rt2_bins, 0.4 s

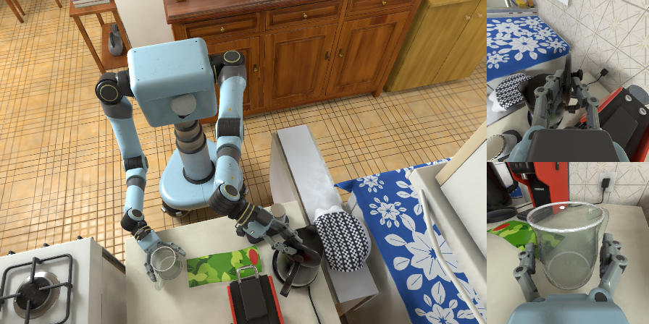R 726 -132 804, 86 49 -13, 50 -87 0, 104. L 835 251 1071, 61 69 -39, 78 -61 14, 14. Camera 1100 77 1948, -54 10 -84, 22 97 -3

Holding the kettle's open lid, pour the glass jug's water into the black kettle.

0 128 128 128 128 128 128 0 128 128 127 129 128 128 235
